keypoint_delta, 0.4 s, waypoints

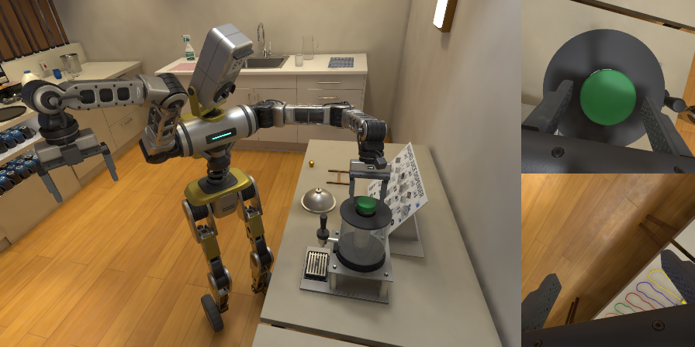R -430 378 572, 0 100 0, 81 0 59, 110. L 271 599 722, -8 94 -33, -97 0 25, 75. Base. Camera 941, -4 55 83, 100 8 0

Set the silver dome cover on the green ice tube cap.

R500500500 L501485508501500500501500500 B500500500
